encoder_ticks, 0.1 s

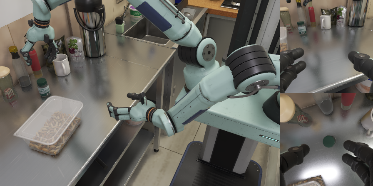R joints 27 27 -62 82 16 56 91, 278 -873 203, 10 -29 -95, -94 28 -19, 68, tips 0 -46 177, 15 44 178, -15 45 178. L joints -44 77 11 101 103 54 -101, 248 -473 81, -30 -92 -24, -95 31 0, 89, tips 0 56 177, 15 -55 178, -15 -55 178. Torso joints 529. Camera 954 -29 811, -69 -35 -63, -45 89 0
2355,2358,1345,2984,2228,2680,3085,68,0,-46,177,15,44,178,-15,45,178,1553,2927,2174,3202,3223,2667,895,89,0,56,177,15,-55,178,-15,-55,178,529

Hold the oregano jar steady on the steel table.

done
